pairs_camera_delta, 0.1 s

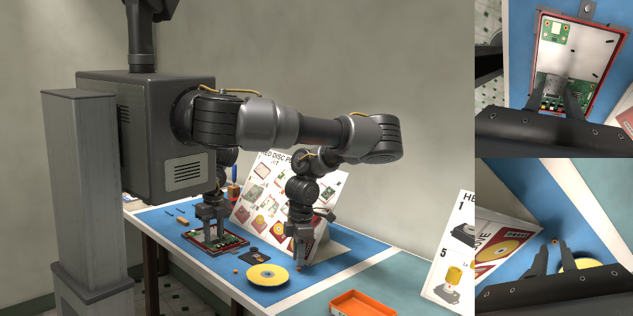R 176 291 1217, -1 97 25, 14 25 -96, 24. L -77 257 1369, 0 97 25, 80 -15 58, 37. Base. Camera 622, 1 -97 -25

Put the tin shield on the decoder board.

R: position x=+0 y=+0 z=+0 | L: position x=+3 y=+2 z=+2 rotation rx=+0.1 ry=-0.1 rz=+0.0 grip=-37 | base forward=+0 left=+0 turn_left=+0.0
